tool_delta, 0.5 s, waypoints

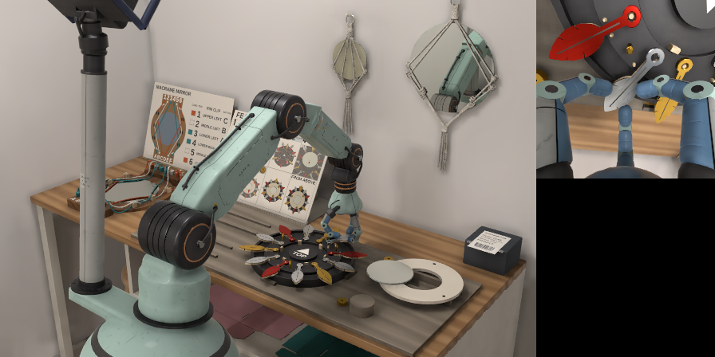R 205 896 1723, 3 100 0, -47 1 88, 30, tips 0 -26 133, 19 11 132, -19 11 133. Base. Camera 950, -1 38 92, 100 2 0

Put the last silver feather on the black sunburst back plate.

R499502506500498500485t500508496i497494497m504494497 B500500500
